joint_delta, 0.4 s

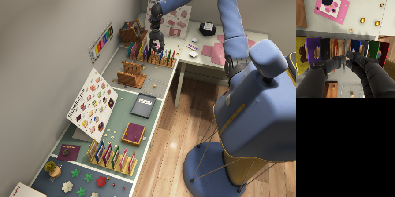R joints -6 124 -14 112 -62 28 -46, 507 -695 113, -9 3 -100, -94 33 9, 0, tips 0 -11 176, 15 8 178, -15 8 178. Torso joints 547. Base. Camera 626 655 1204, -2 -62 -78, -100 3 1

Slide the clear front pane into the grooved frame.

R514519508498487526498500t500516492i500488495m500488495 B500500500
